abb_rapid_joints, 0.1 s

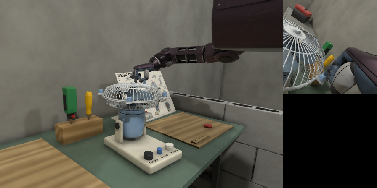R joints 59 31 -61 58 115 -56 -66, 590 -77 238, 4 36 -93, 34 87 35, 0, tips 17 37 67, 14 42 105, 5 36 62, -9 34 56, -18 33 50. Torso joints 784. Base. Camera -127 381 363, 81 -55 -20, -56 -83 4
MoveAbsJ [58.6,30.8,-61.1,58.0,115.1,-55.7,-66.0], vmax, fine, tool0;
g_MoveTo 0.0;
Set_thumb [17.4,37.0,67.4];
Set_index [14.2,41.7,105.0];
Set_middle [5.1,36.4,62.3];
Set_ring [-8.7,34.1,55.9];
Set_little [-18.3,32.6,50.3];
Set_torso [784.2];
Set_base [0.0,0.0,0.0];

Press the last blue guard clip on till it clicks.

MoveAbsJ [58.9,30.3,-61.0,57.0,114.9,-56.3,-66.0], vmax, fine, tool0;
Set_thumb [17.3,37.1,67.4];
Set_index [14.2,37.7,104.0];
Set_middle [4.8,36.2,63.0];
Set_ring [-8.7,34.1,55.8];
Set_little [-18.2,32.6,50.2];
Set_torso [783.2];
Set_base [0.1,0.0,0.0];
